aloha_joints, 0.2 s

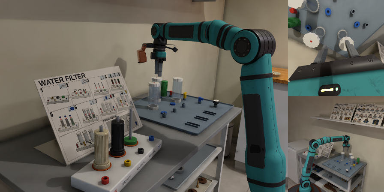R joints 22 10 81 1 88 -69, 714 -264 197, 0 1 -100, -73 69 1, 58. Camera 10 891 461, 54 -79 -28, -82 -57 4
[0.389, 0.183, 1.421, 0.014, 1.539, -1.201, 0.52]

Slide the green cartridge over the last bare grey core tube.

[0.462, 0.278, 1.301, 0.000, 1.555, -1.262, 0.52]
